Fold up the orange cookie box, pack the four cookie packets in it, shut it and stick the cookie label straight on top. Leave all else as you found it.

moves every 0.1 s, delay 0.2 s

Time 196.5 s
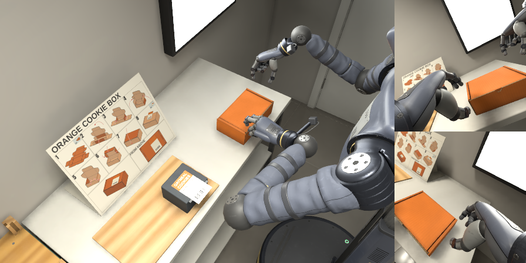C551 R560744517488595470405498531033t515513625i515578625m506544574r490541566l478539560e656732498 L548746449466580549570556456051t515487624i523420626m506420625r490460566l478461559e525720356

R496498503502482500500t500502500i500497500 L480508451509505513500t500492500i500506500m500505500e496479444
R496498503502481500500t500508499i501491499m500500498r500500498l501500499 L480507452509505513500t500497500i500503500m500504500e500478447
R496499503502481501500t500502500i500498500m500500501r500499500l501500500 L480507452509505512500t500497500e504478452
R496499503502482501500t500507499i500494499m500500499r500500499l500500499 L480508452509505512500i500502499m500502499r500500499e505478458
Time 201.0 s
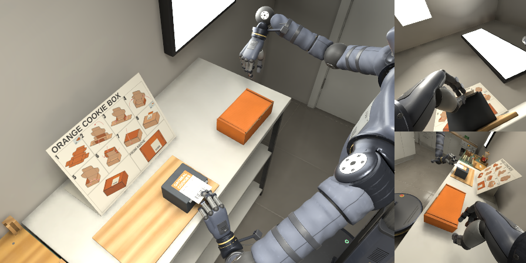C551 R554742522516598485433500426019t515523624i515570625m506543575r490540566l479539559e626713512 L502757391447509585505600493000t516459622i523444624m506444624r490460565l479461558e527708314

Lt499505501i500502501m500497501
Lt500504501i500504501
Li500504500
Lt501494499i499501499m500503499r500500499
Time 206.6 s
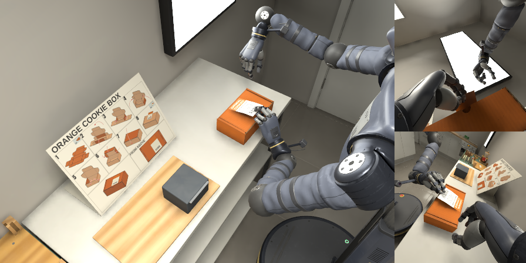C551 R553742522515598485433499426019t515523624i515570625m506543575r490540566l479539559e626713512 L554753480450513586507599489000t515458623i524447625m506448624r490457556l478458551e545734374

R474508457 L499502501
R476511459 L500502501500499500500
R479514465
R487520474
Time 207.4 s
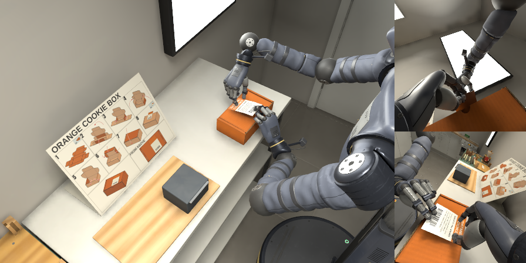C551 R537753494516598485433500426019t515523624i515570625m506543575r490540566l479539559e617722500 L554753481449514585508599489000t515458623i524447625m506448624r490457556l478458551e546734375

R500512500 Lt501490496i499504499m499505497
R501513499t500504500i500497500m500500499r500500499 Lt500496499i500501500m500502500
Rt500511498i501491498m500500497r500500497l500500498 L500500501t500501500i500499500m500499500
Rt500517496i501485496 Lt500502500i500498499m500497500
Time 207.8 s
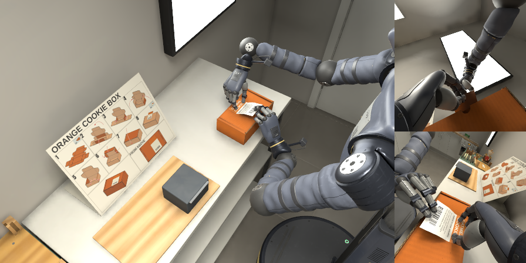C551 R537757494515598486433499426019t516522624i516570625m506543575r490540566l479539559e617723499 L554753481449513585507599489000t516459623i524447625m506448624r490457556l478458551e546734375

Rt500518496i501486496m500500497r500500497l500500497
R501512498499500500500t500515497i501493498m500500497r500500497 Li500499500m500498500
Rt498494502i499513503m500500502r500500502l500500502 Lt501504500i500496500m500496500
R499510498t497488504i498515504m500500502r500500502l500499502 Lt501504500
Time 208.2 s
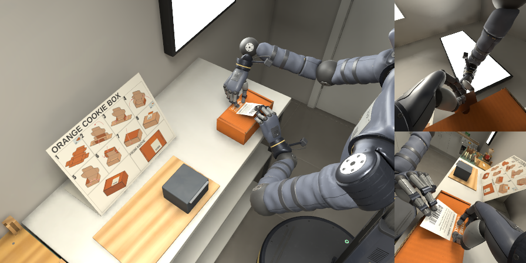C551 R537757495515598487432501426006t517529622i517557622m506543571r490540564l479539557e617723499 L554753481449513585507599489000t514461624i524445624m506446624r490457556l478458551e546734375

Rt496485504i498514503l500499502 Lt501504500i500497500
Rt496485504i498513503m500500502r500500502l500500501 Lt501503500
Rt495484503i498512503
Rt495483502i498511502 L500501500t500501500
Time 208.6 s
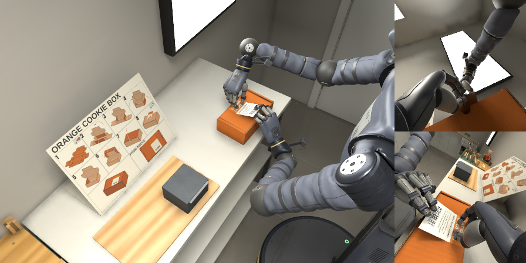C551 R537757494514598486433500426007t517531623i516563624m507543572r490540565l479539558e617723499 L554752481449513585507599489007t516465624i524442624m506442624r490457556l478458551e546734375

Rt494482502i498511502 L502501499t499501500i500499500m500498500r500501502l500501501
Rt494482501i498511501 L503501498t499501500i500498500m500498501r500500504l501502505
Rt494482501 L504500498t499501500i500498501m500498501r500501503l500501503
Rt494483501 L505500497m500498501r500502506l501502505
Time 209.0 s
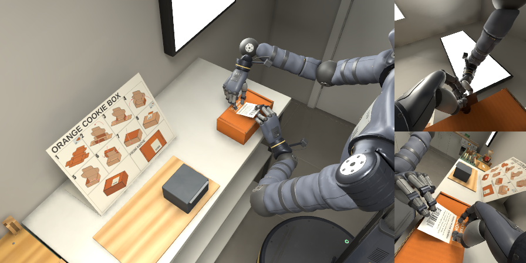C551 R537757493514598486433499426013t517528624i515568625m507543574r490540566l478539559e617723499 L554752480449513585507599489011t516468624i524441625m506442624r490457556l478458551e546734375

Rt494485501i499508501 L505500497t500498500r500502505l501501504
Rt494486501 Lt501495499
L503500498t501494499r500500502
Lt501493499r500500502l500500502
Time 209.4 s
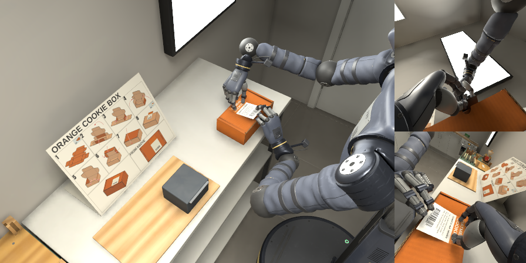C551 R536757493514598486433499426021t516522624i515573626m507543574r490540566l478539559e617723499 L556752479449513585507599489019t514473625i524439626m506439625r490460563l478461557e546735374

Rt495490501i499503500 L501501500
Rt497493501i500501500 Lt500499500
Rt498495501i500499500 L500501501t500505500i500495500m500496500
Rt498496500 L509499493t500508500i500493500m500493500e498500496
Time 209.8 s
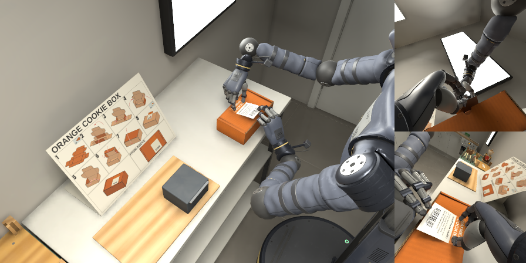C551 R537756493514598487432500426027t513517625i514576626m507543574r490540566l478539559e617723499 L557752478449513585507599489012t515467624i524439626m506439625r490460566l478461559e546735373

R503513502t498497500i500497499 L515496483499500499500t500504500i500496500m500496500
R504505502t498498500i500496499 L503492473497500498500t500510500i500491500m500491500
R505496500t499499500i501495499 L485489464495500498500t500503500i500497500m500497500
R510492495t500499500 L472487460494501497500t500511500i500489500m500489500e467483457
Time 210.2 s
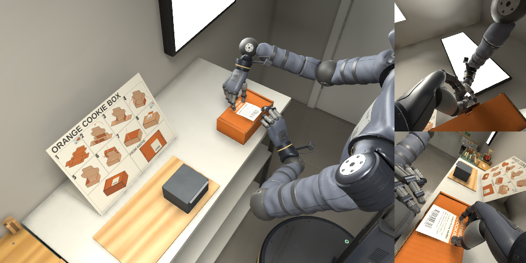C551 R536756493515598487433500426027t513517625i514576626m507543574r490540566l478539559e617723499 L561751474449514585508599488024t515473624i524434626m506434625r490460566l478461560e546735371

R514492489t502504499i500498500 L469486459495501497500t500503500i500498500m500497500e468477456
R516499488t503506499 L468485459495501497500t500510500i499490500m500490500e472474455
R513507490i500499500 L469485460494500497500t500503500i499498500m500498500e475471454
R507513495 L468486460494500496500t500510500i500490500m500490500e479469453
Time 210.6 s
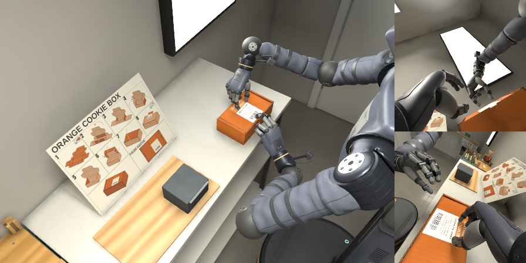C551 R541754491515598486432500426023t513519625i515571625m507543574r490540566l478539559e623725499 L549746456451524584513597479041t515481624i524425626m506425625r490460566l478461560e530726348

R502513499 L469487463495500496500t500516500i500485500m500485500e484468456
R500509500t500501500 L480492477497500498500t500523500i500477500m500477500
R501507499 L493498492t500522498i500480498m500479500
R503500499 Li500488498
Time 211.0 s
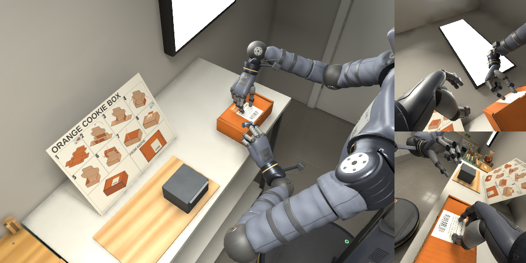C551 R544757489515598486432500426020t516522624i515571625m507543574r490540566l478539559e625727499 L537740439452534581518594471068t515495625i524411626m506411625r490460566l478461560e523714331

R505492497t500502500 L499501503500500500500
R511490492
R516493487
R516502487
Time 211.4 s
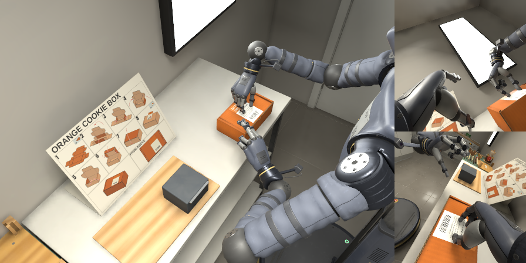C551 R545756488515598486432500426019t514523624i515570625m507543574r490540566l478539559e626727499 L536740439453534581518594471096t515512623i524396625m506394625r490460566l478461560e523714331

R512508491
R506513496
R502514499
R500509500
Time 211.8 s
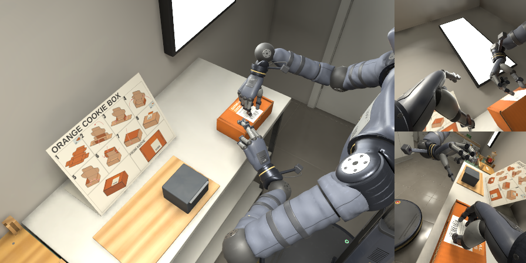C551 R551756483515598486432500426018t515523624i515570625m507543574r490540566l478539559e633730498 L536740439453534581518594471096t515513623i524395624m506394625r490460566l478461560e523714331

hold
hold
L499501501
hold
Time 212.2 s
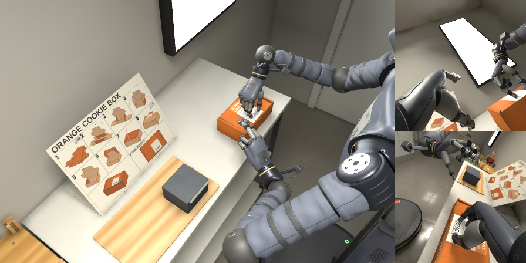C551 R551757483515598486432500426018t515523624i515570625m507543574r490540566l478539559e633730498 L536740439453534581518594471096t515513623i524395624m506394625r490460566l478461560e523714331

Rt499500501
hold
Ri499500501
L498501502
L497501502
L498501502
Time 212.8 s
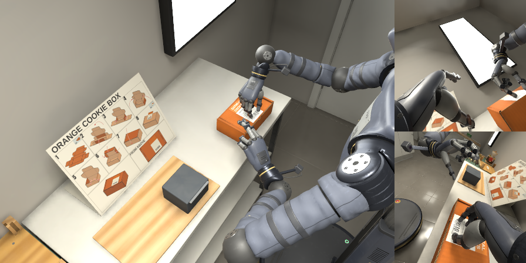C551 R551757483515598487432500426018t515524625i515570625m507543574r490540566l478539559e633730498 L536740439453534581518594471096t515513623i524395624m506394625r490460566l478461560e523714331

hold
hold
Ri500501500
hold
Rt499500500
Ri500501500
hold
Ri500502500
hold
hold
hold
Rt498499500i499501500
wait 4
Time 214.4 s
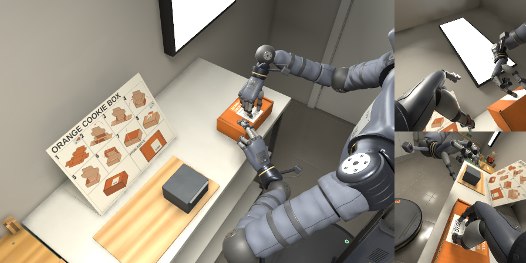C551 R551757483515598487432500426019t515524624i515571625m507543574r490540566l478539559e633730498 L536740439453534581518594471096t515513623i524395624m506394625r490460566l478461560e523714331

Ri500502500
hold
hold
hold
hold
Rt498499501
hold
hold
hold
Ri500500501
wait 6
Ri499500500
Rt498499500
hold
Ri500500499
hold
hold
hold
hold
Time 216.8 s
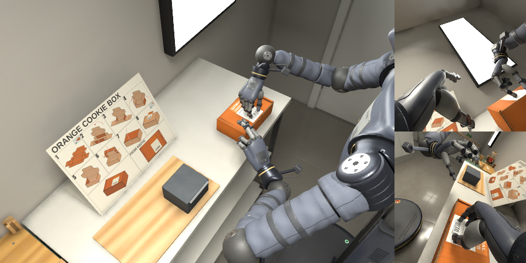C551 R551757483515598487432500426018t515523624i515570625m507543574r490540566l478539559e633730498 L536740439453534581518594471096t515513623i524395624m506394625r490460566l478461560e523714331

hold
hold
hold
hold
Ri500500501
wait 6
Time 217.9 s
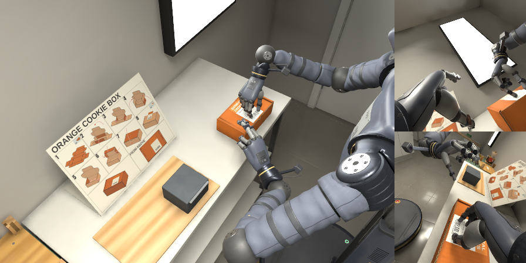C551 R551757483515598487432500426018t515523624i516570625m507543574r490540566l478539559e633730498 L536740439453534581518594471096t515513623i524395624m506394625r490460566l478461560e523714331

hold
hold
hold
hold
Ri501502500
hold
hold
Ri500501500
Ri499501500
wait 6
Ri499500501
hold
hold
Ri499501500
hold
hold
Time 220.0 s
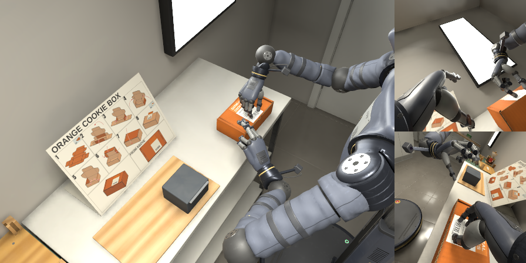C551 R551757483515598486433500426019t515523624i515570626m507543574r490540566l478539559e633730498 L536740439453534581518594471096t515513623i524395624m506394625r490460566l478461560e523714331

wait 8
Rt499500500
Ri500502499
hold
hold
Ri500500501
Rt499499501i500499501
hold
Ri500499500
hold
hold
hold
Ri500499500
hold
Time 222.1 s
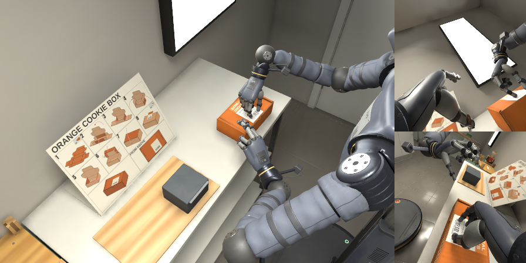C551 R551757483515598487432500426019t515523624i515570625m507543574r490540566l478539559e633730498 L536740439453534581518594471096t515513623i524395624m506394625r490460566l478461560e523714331

hold
hold
Ri500498500
Rt498500500
hold
hold
Rt498500500
hold
hold
hold
hold
hold
hold
hold
hold
hold
hold
hold
hold
Rt497501500
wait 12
Ri501498499
hold
Rt497502500
Ri499501500
Ri499502501
hold
Rt498500500
hold
hold
hold
Ri500502500
hold
R500508500
R500499500t498500501
R501489501499501500500t497495501i499506501
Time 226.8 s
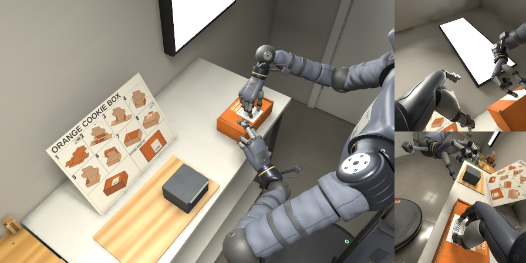C551 R551757483515598487432500426018t515524624i515570625m507543574r490540566l478539559e633730498 L536740439453534581518594471096t515513623i524395624m506394625r490460566l478461560e523714331

R505480507498504501500t499495501 L499500501
R512476515498508501500t501496500i500503500
R520480524498513501500t502492499i500506499
R524483529498516501500t502499499i500500499e530499507
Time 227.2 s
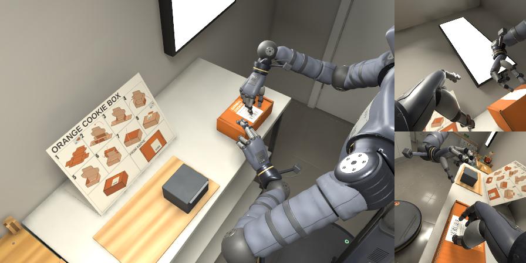C551 R553752485514598485429499429024t513520625i515575626m507543574r490540566l478539559e634729499 L535740439453534581518594471096t515513623i524395624m506394625r490460566l478461560e523714331

R525485532498517501500t501492500i500508500e532499505
R525486532498517501500t500497500i500503500
R525486532498517501500t500488500i500511500
R526485531497517501500t500497500i500502500
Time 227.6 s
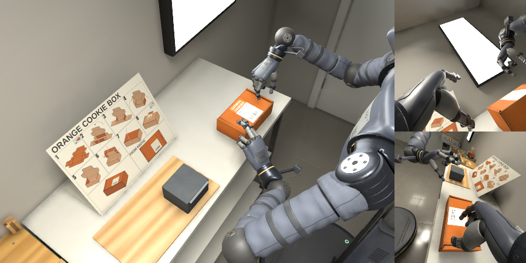C551 R564744499507597479413495451034t515513625i515581625m507543574r490540566l478539559e649728503 L536740439453534581518594471096t515513623i524395624m506394625r490460566l478461560e523714331

R526485531497517501500t500490500i500509500
R525485532498517501500t500497500i500503500
R525486532498517500500t500489500i500511500
R524487529498516500500t501484499i501516499
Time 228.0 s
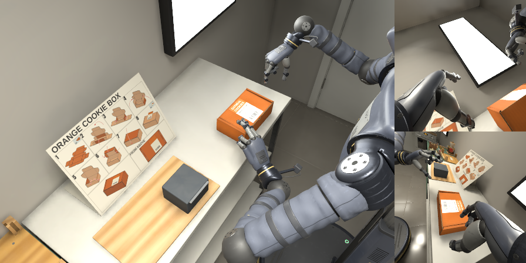C551 R573738511500597474404492472045t514506625i515588625m507543574r490540566l478539559e660726504 L536740439453534581518594471096t515513623i524395624m506394625r490460566l478461560e523714331

R515492518499510500500t501485498i501515498
R505497506
Rt500497499
hold
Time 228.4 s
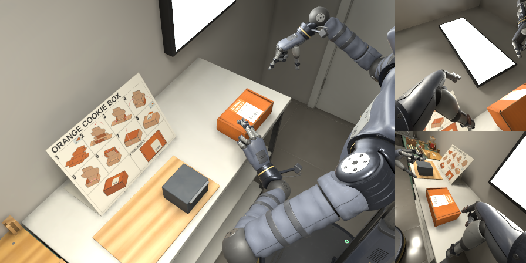C551 R581733521494596473401491490069t515490623i515603625m507543574r490540566l478539559e669723504 L536740439453534581518594471096t515513623i524395624m506394625r490460566l478461560e523714331

hold
hold
hold
R500500499
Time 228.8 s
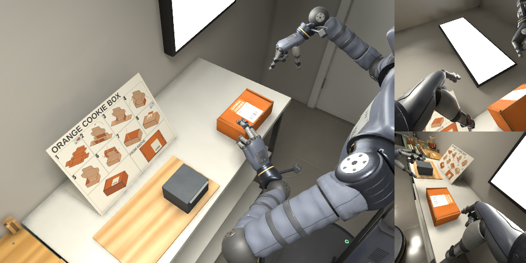C551 R581733521495596473401492490070t515488623i516601625m507543574r490540566l478539559e669723504 L535740439453534581518594471096t515513623i524395624m506394625r490460566l478461560e523714331

hold
hold
hold
hold
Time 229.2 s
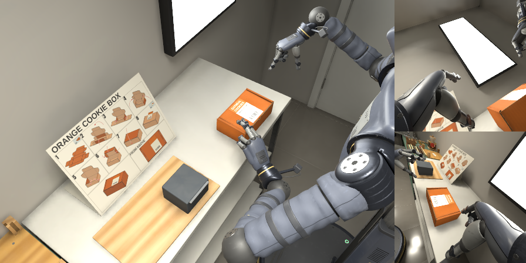C551 R581733520495596473401492490070t515488623i516601625m507543574r490540566l478539559e669723504 L536740439453534581518594471096t515513623i524395624m506394625r490460566l478461560e523714331

hold
hold
hold
hold
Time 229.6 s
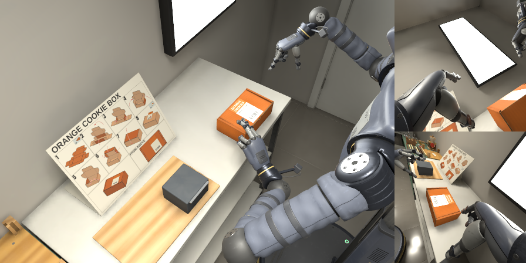C551 R581733520495596473401492490070t515488623i516601625m507543574r490540566l478539559e669723504 L536740439453534581518594471096t515513623i524395624m506394625r490460566l478461560e523714331

hold
hold
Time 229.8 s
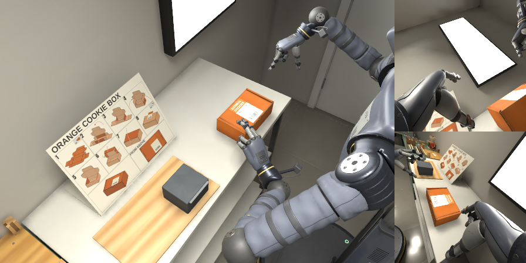C551 R581733520495596473401492490070t515488623i516601625m507543574r490540566l478539559e669723504 L536740439453534581518594471096t515513623i524395624m506394625r490460566l478461560e523714331

hold
hold
hold
hold
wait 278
done
